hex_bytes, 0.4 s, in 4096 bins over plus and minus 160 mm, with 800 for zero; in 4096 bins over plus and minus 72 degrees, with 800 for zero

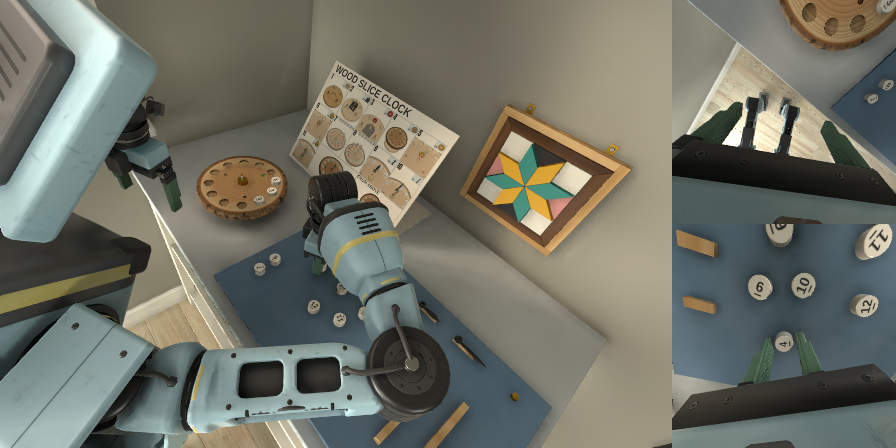R 40 595 436, 0 100 0, -36 0 -93, 33. L -302 463 474, 0 100 0, 91 0 -41, 110. Base. Camera 624, 9 73 68, 99 -12 0

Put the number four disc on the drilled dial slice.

8028017F7800800800FFF800800800800800800000800800800
